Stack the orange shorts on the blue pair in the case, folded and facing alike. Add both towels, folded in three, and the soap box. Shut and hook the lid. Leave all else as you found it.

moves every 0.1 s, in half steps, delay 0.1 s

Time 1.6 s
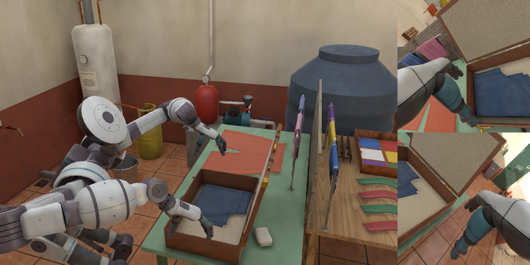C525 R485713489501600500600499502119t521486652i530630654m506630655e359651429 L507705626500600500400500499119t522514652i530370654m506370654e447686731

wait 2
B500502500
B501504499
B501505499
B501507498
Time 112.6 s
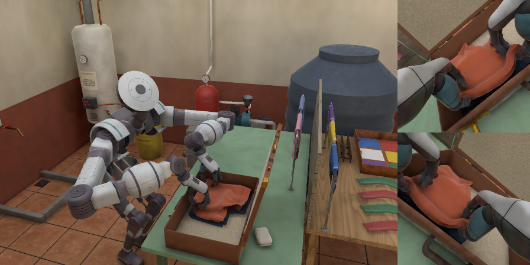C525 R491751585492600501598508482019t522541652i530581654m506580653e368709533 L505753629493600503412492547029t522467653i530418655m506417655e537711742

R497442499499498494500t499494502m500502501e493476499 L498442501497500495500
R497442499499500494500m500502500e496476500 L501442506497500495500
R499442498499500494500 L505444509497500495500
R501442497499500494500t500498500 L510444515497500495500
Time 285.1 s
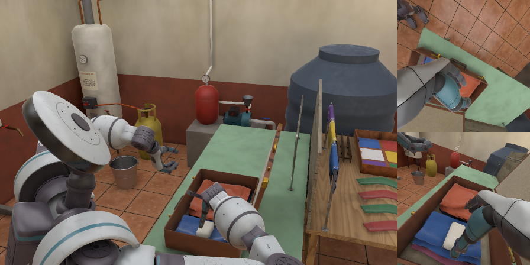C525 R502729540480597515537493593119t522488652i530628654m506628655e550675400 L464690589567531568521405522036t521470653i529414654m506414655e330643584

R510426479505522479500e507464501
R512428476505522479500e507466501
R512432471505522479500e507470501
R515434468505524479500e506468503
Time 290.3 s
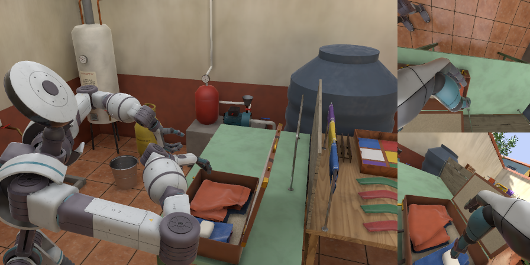C525 R488695558531594516585466541119t522488652i530628654m506628655e481660425 L468690636587531538528405512036t521470653i529414654m506414655e341643679

B494543476
B493543476
B493543476
B493543476
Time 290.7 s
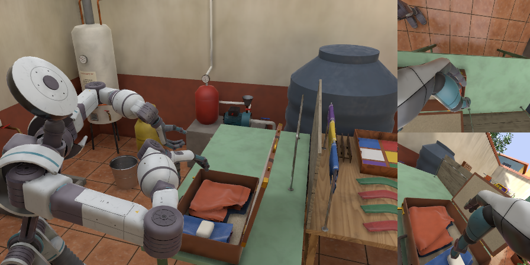C525 R485695566532594513588466534119t522488652i530628654m506628655e466660435 L471690645590531531529405510036t521470653i529414654m506414655e349643700

B494543476
B493543476
B493543477
B493543477
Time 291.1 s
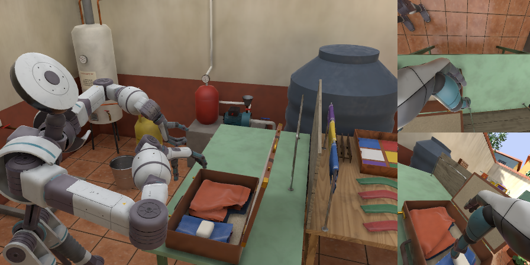C525 R483695572532594511589466529119t522488652i530628654m506628655e457660441 L474690652592531525530405508036t521470653i529414654m506414655e355643712

B494542477
B494542477
B494541477
B494540477
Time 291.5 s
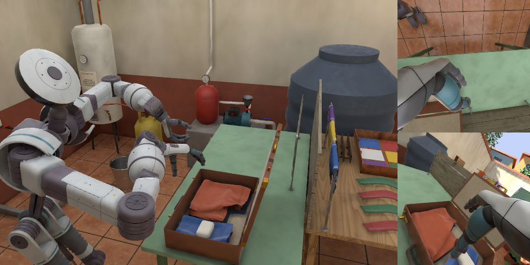C525 R481695579533594509591466523119t522488652i530628654m506628655e447660451 L478690660593531519530405506036t521470653i529414654m506414655e363643728

B494540478
B494539479
B494539479
B494538479
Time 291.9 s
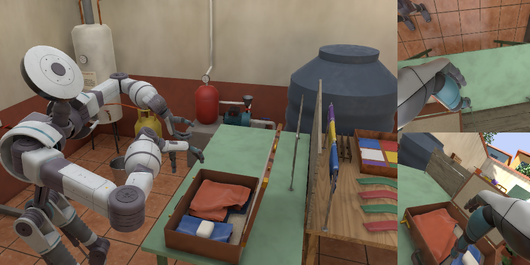C525 R480695586534594507592466517119t522488652i530628654m506628655e437660460 L482690666594531513530405504036t521470653i529414654m506414655e371643742

B494537479
B494535480
B494535481
B495534482
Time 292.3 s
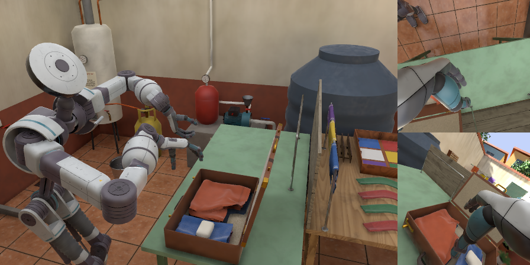C525 R479695592534594505593466511119t522488652i530628654m506628655e429660469 L486690672595531507531405503036t521470653i529414654m506414655e380643755

B495533482
B495531482
B495530483
B495529484
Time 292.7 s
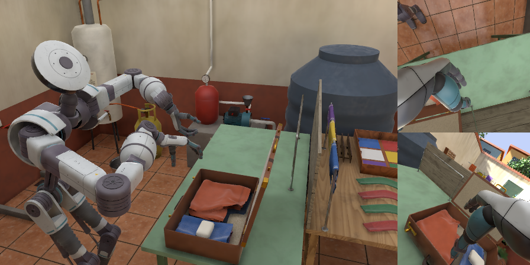C525 R479695598534594503594466506119t522488652i530628654m506628655e422660478 L489690678595531502531405501036t521470653i529414654m506414655e388643765

B495528485
B496527485
B496526486
B496524487
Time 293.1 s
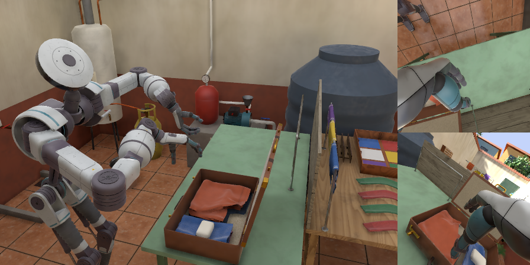C525 R478695603534594501594466502119t522488652i530628654m506628655e417660485 L493690682595531498531405500036t521470653i529414654m506414655e396643774

B496522488
B497521488
B497519489
B497518490
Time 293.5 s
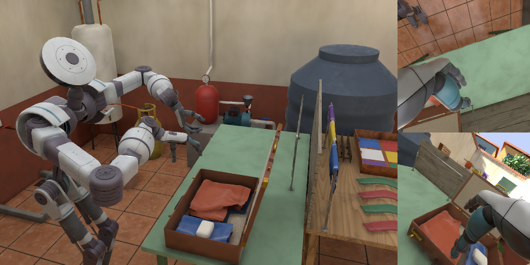C525 R478695607534594500594466499119t522488652i530628654m506628655e413660492 L496690685595531495531405499036t521470653i529414654m506414655e402643781

B497516491
B498515492
B498513493
B498512493
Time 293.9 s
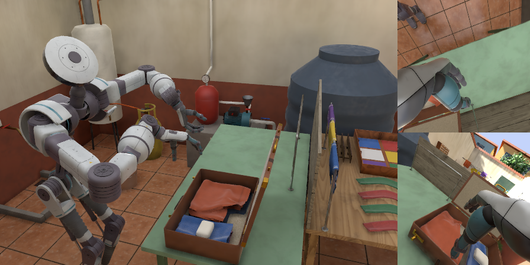C525 R479695610534594499594466496119t522488652i530628654m506628655e409660497 L498690688595531492531405498036t521470653i529414654m506414655e408643787

B498510494
B498509495
B499507497
B499505497
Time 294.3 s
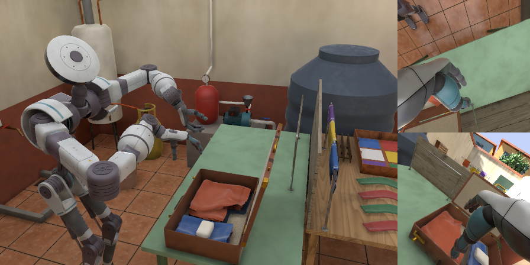C525 R479695611534594499594466495119t522488652i530628654m506628655e408660499 L499690689595531491531405497036t521470653i529414654m506414655e410643789

B500503498
hold
hold
hold
